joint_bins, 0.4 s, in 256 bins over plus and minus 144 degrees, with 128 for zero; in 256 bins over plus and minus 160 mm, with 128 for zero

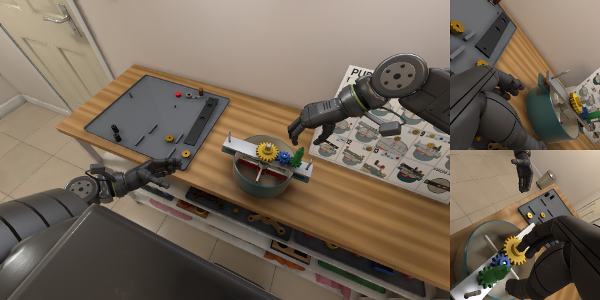R joints 87 34 -84 96 112 -67 -48, 471 -26 215, 3 -1 -100, -26 97 -2, 36, tips 12 15 104, 20 64 105, 5 64 105, -8 34 56, -18 33 50. L joints -44 13 37 128 104 -58 30, 299 264 126, 29 -96 -3, -89 -29 36, 81, tips 13 10 103, 18 -89 104, 3 -90 105, -11 -90 102, -24 -88 86. Torso joints 777. Base. Camera 118 29 588, 54 24 -81, 41 -91 0

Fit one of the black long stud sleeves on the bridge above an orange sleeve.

128 128 128 128 128 128 128 113 128 128 128 128 128 128 128 128 128 128 128 128 128 128 128 128 128 128 128 128 128 128 255 128 128 128 128 128 128 128 128 128 128 128 128 128 128 128 128 138 167 130
